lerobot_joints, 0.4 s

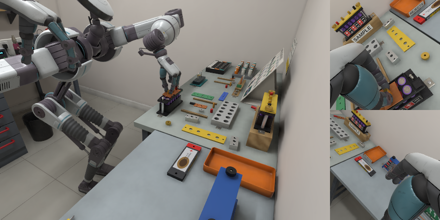R joints 147 111 -54 126 -72 102 -162, 340 -542 1161, 1 0 -100, 100 1 1, 119, tips 21 -14 152, 30 130 154, 6 130 155. L joints 145 28 -98 128 68 -76 82, 584 -83 913, -3 7 -100, -92 38 5, 0, tips 22 -43 153, 24 -70 155, 9 -56 79. Torso joints 269. Base. Camera 733 -971 1296, -16 86 -49, 98 20 2
{"right_j1.pos": 146.9, "right_j2.pos": 111.4, "right_j3.pos": -53.7, "right_j4.pos": 125.9, "right_j5.pos": -72.4, "right_j6.pos": 102.3, "right_j7.pos": -162.0, "right_grip.pos": 100, "right_thumb_x.pos": 21.3, "right_thumb_y.pos": -13.6, "right_thumb_z.pos": 151.9, "right_index_x.pos": 29.9, "right_index_y.pos": 129.6, "right_index_z.pos": 153.6, "right_middle_x.pos": 5.7, "right_middle_y.pos": 130.3, "right_middle_z.pos": 154.5, "left_j1.pos": 144.9, "left_j2.pos": 27.8, "left_j3.pos": -98.4, "left_j4.pos": 128.4, "left_j5.pos": 68.2, "left_j6.pos": -76.4, "left_j7.pos": 82.0, "left_grip.pos": 0, "left_thumb_x.pos": 21.7, "left_thumb_y.pos": -43.1, "left_thumb_z.pos": 153.2, "left_index_x.pos": 24.3, "left_index_y.pos": -69.5, "left_index_z.pos": 155.3, "left_middle_x.pos": 9.0, "left_middle_y.pos": -56.1, "left_middle_z.pos": 78.7, "t1.pos": 268.7, "forward.pos": 0.0, "left.pos": 0.0, "turn_left.pos": 0.0}

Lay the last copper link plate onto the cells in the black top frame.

{"right_j1.pos": 146.9, "right_j2.pos": 111.4, "right_j3.pos": -53.7, "right_j4.pos": 125.9, "right_j5.pos": -72.4, "right_j6.pos": 102.3, "right_j7.pos": -162.0, "right_grip.pos": 100, "right_thumb_x.pos": 21.2, "right_thumb_y.pos": -13.5, "right_thumb_z.pos": 151.9, "right_index_x.pos": 30.0, "right_index_y.pos": 129.5, "right_index_z.pos": 153.6, "right_middle_x.pos": 5.7, "right_middle_y.pos": 130.2, "right_middle_z.pos": 154.5, "left_j1.pos": 144.4, "left_j2.pos": 28.6, "left_j3.pos": -98.4, "left_j4.pos": 129.3, "left_j5.pos": 66.4, "left_j6.pos": -75.7, "left_j7.pos": 82.9, "left_grip.pos": 0, "left_thumb_x.pos": 24.1, "left_thumb_y.pos": -56.4, "left_thumb_z.pos": 149.5, "left_index_x.pos": 26.7, "left_index_y.pos": -55.6, "left_index_z.pos": 150.7, "left_middle_x.pos": 9.0, "left_middle_y.pos": -56.2, "left_middle_z.pos": 78.7, "t1.pos": 268.8, "forward.pos": 0.1, "left.pos": 0.0, "turn_left.pos": 0.0}
